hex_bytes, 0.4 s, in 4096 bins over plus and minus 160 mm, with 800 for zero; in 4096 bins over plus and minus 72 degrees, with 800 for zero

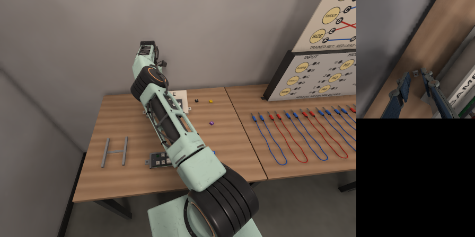R -137 626 733, 1 100 2, 81 0 -58, 30. Base. Camera 665, 0 77 64, 100 0 0

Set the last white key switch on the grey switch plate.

7FA80289D800800800F1C800800800
